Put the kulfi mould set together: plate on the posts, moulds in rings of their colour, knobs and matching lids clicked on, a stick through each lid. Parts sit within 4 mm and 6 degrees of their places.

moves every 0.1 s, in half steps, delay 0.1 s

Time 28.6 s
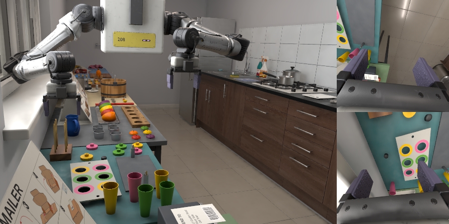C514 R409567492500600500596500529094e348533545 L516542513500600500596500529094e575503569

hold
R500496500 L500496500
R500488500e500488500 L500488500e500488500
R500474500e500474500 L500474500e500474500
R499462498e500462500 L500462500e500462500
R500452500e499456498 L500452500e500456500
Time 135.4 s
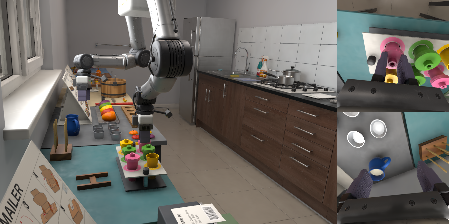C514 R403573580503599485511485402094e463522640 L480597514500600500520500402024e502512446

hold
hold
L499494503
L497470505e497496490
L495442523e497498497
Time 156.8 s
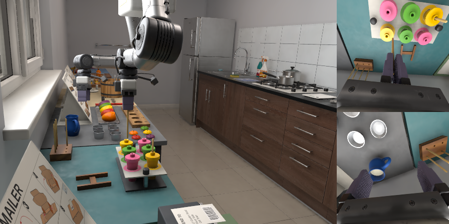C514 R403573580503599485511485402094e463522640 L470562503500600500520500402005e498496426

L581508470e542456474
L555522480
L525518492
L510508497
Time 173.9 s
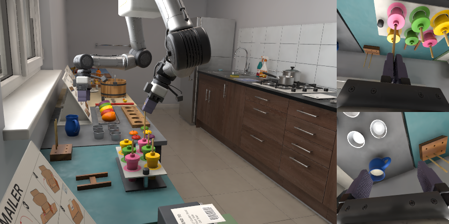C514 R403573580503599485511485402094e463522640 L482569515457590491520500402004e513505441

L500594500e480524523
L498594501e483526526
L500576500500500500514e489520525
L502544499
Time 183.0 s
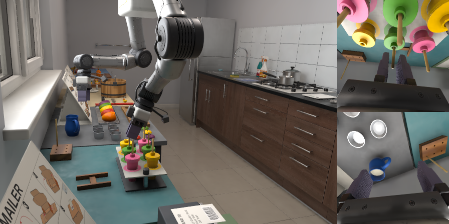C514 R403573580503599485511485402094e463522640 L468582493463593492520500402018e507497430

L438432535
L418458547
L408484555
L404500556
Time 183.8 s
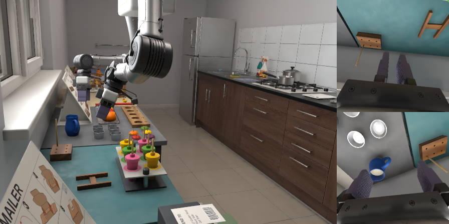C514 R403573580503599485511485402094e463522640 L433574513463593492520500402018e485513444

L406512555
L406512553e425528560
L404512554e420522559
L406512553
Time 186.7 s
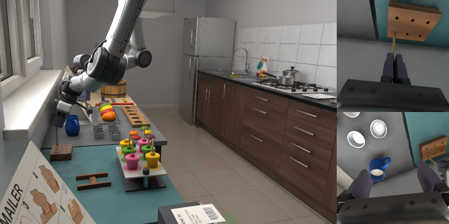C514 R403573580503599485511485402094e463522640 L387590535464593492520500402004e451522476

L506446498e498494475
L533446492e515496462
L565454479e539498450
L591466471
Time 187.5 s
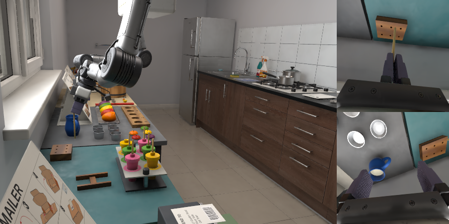C514 R403573580503599485511485402094e463522640 L414573526463593492520500402004e469520458

L604478465e566480445
L602480465e568478449
L602480465
L602478465
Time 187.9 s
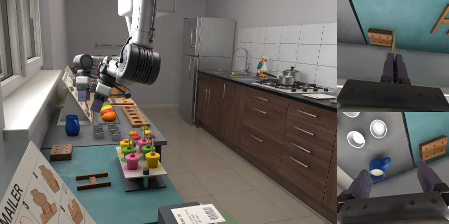C514 R403573580503599485511485402094e463522640 L435569519463593493520500402004e484516448

L602478465
L602482465e566462456
L598486466e560458458
L581494472e548464468
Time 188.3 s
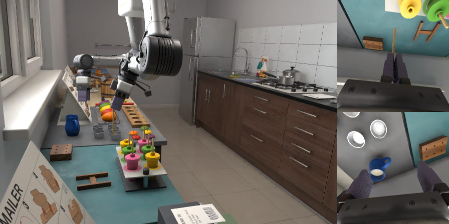C514 R403573580503599485511485402094e463522640 L456564512463593493520500402004e498508439

L561504481
L532506490
hold
hold
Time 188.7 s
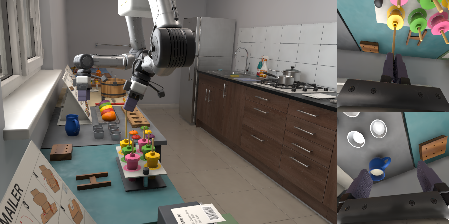C514 R403573580503599485511485402094e463522640 L465565510463593492520500402005e503504436

hold
hold
L500504500
L501510502
L501526502
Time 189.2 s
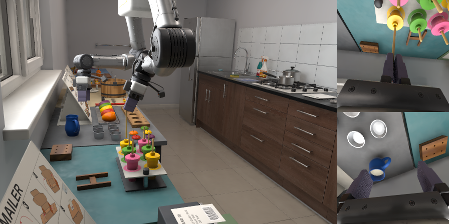C514 R403573580503599485511485402094e463522640 L464566510463593492520500402005e503505436

L500544500
L500574500
L500594500e488520523
L500594500e486522523
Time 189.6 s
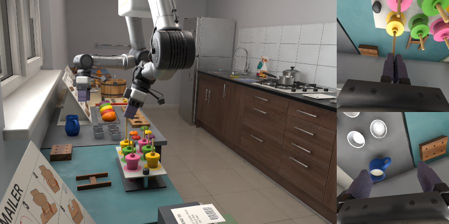C514 R403573580503599485511485402094e463522640 L464577510463593492520500402004e502508440

L499576498500500500514e490518520
L502542499
L502516499
hold
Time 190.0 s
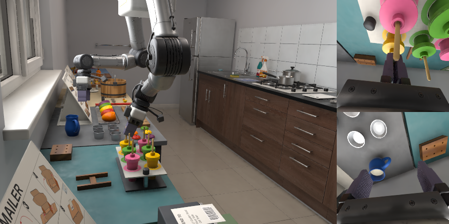C514 R403573580503599485511485402094e463522640 L465590510463593492520500402005e501510443

L500500500
hold
hold
hold
L500476500
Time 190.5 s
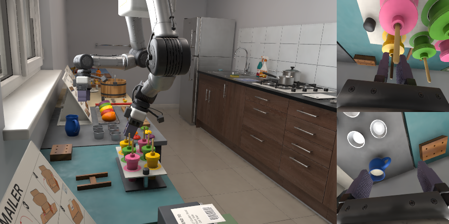C514 R403573580503599485511485402094e463522640 L465590510463593492520500402018e501510443

L500448500
L500420500
L500406500e504478472
L500412500
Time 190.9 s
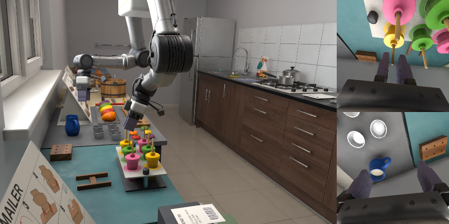C514 R403573580503599485511485402094e463522640 L465578510463593492520500402018e502507439

L499432498
L500462500
L500486500
hold
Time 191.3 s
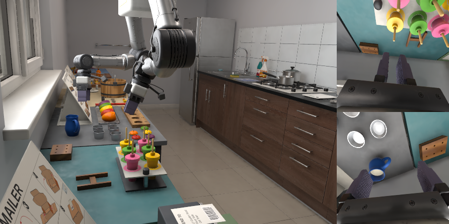C514 R403573580503599485511485402094e463522640 L465566510463593492520500402018e503505437

hold
hold
hold
hold
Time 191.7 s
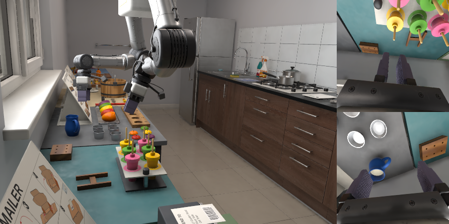C514 R403573580503599485511485402094e463522640 L465567510463593492520500402018e503505437

hold
hold
hold
hold
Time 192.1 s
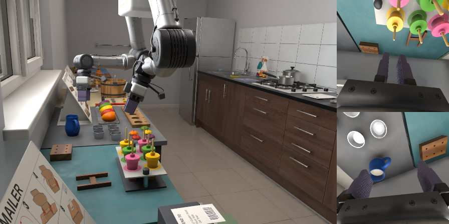C514 R403573580503599485511485402094e463522640 L465567510463593492520500402018e503505437

done
